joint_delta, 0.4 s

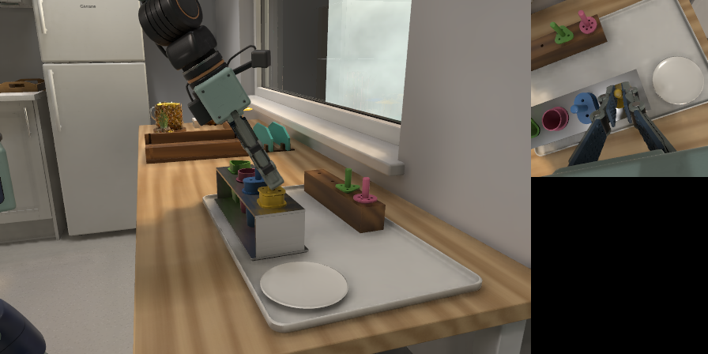R joints -10 23 -33 139 136 12 52, 454 -166 133, 46 -21 -86, -40 -92 1, 11. Torso joints 385. Camera 64 -686 323, 57 77 -29, 81 -59 -1

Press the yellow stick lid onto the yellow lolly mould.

R491539488495520532493489
